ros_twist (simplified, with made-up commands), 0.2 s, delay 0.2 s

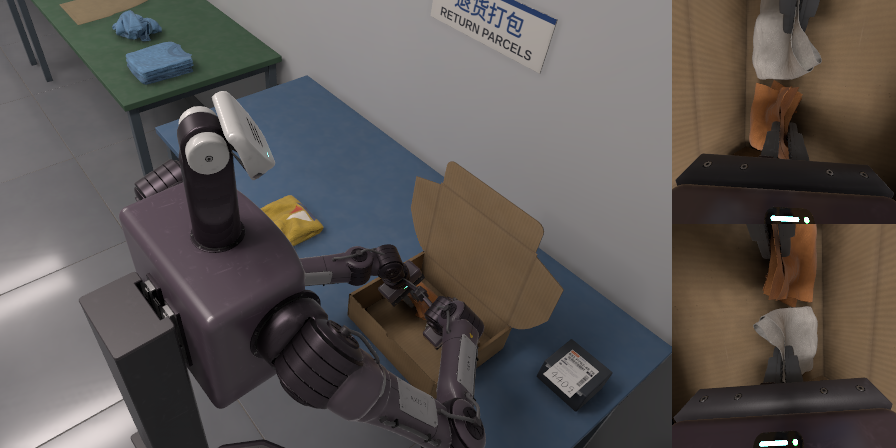R 580 -123 849, 43 13 -89, 90 -3 43, 4. L 585 11 850, 42 -15 -89, -90 3 -43, 11. Base. Camera -195 -558 2042, 47 54 -70, 78 -63 4

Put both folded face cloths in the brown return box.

right_twist: {linear: {x: -0.020, y: -0.003, z: -0.010}, angular: {x: 0.00, y: 0.05, z: 0.00}}
right_gripper: {position: 0.005}
left_twist: {linear: {x: -0.016, y: 0.000, z: -0.008}, angular: {x: 0.00, y: 0.00, z: 0.00}}
left_gripper: {position: 0.008}
cmd_vel: {linear: {x: 0.000, y: 0.000}, angular: {z: 0.00}}
